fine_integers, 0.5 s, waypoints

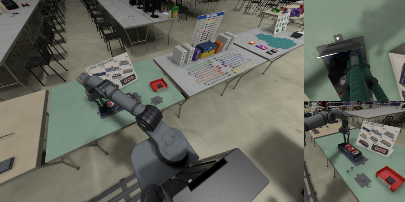R 665 291 45, -1 0 -100, 87 50 -1, 23. Base. Camera 5 135 800, 53 -28 -80, -46 -89 0
66530,29082,4538,-15730,-27109,31,2299,0,0,0

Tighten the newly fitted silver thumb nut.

66557,29093,5392,-15732,-27111,-27,2476,0,-4,-1
